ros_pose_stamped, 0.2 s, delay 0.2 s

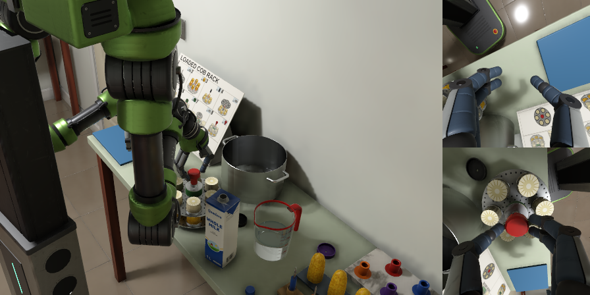R 383 -39 1022, -1 -1 -100, -95 30 1, 41, tips 0 -30 145, 12 29 147, -12 28 147. L 363 241 1004, 0 0 -100, 64 77 0, 48, tips 0 33 145, 12 -32 146, -12 -32 147. Base. Camera -398 -859 1902, 61 55 -57, 69 -72 3
right_pose: {position: {x: 0.3832, y: -0.0389, z: 1.0220}, orientation: {x: 0.592, y: -0.806, z: 0.000, w: 0.008}}
right_gripper: {position: 0.0410}
right_thumb: {thumb_x: 0.0000, thumb_y: -0.0295, thumb_z: 0.1446}
right_index: {index_x: 0.0115, index_y: 0.0293, index_z: 0.1465}
right_middle: {middle_x: -0.0115, middle_y: 0.0280, middle_z: 0.1466}
left_pose: {position: {x: 0.3627, y: 0.2408, z: 1.0044}, orientation: {x: 0.342, y: 0.940, z: 0.000, w: 0.001}}
left_gripper: {position: 0.0476}
left_thumb: {thumb_x: 0.0000, thumb_y: 0.0329, thumb_z: 0.1454}
left_index: {index_x: 0.0115, index_y: -0.0316, index_z: 0.1463}
left_middle: {middle_x: -0.0115, middle_y: -0.0322, middle_z: 0.1468}
base: {forward: 0.0000, left: 0.0000, turn_left: 0.000}

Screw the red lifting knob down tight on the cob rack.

right_pose: {position: {x: 0.3834, y: -0.0379, z: 1.0228}, orientation: {x: 0.820, y: -0.572, z: -0.001, w: 0.003}}
right_gripper: {position: 0.0327}
right_thumb: {thumb_x: 0.0000, thumb_y: -0.0250, thumb_z: 0.1458}
right_index: {index_x: 0.0115, index_y: 0.0260, index_z: 0.1467}
right_middle: {middle_x: -0.0115, middle_y: 0.0240, middle_z: 0.1467}
left_pose: {position: {x: 0.3629, y: 0.2409, z: 1.0043}, orientation: {x: 0.343, y: 0.939, z: 0.000, w: 0.001}}
left_gripper: {position: 0.0477}
left_thumb: {thumb_x: 0.0000, thumb_y: 0.0331, thumb_z: 0.1454}
left_index: {index_x: 0.0115, index_y: -0.0311, index_z: 0.1463}
left_middle: {middle_x: -0.0115, middle_y: -0.0320, middle_z: 0.1469}
base: {forward: 0.0000, left: 0.0001, turn_left: 0.000}
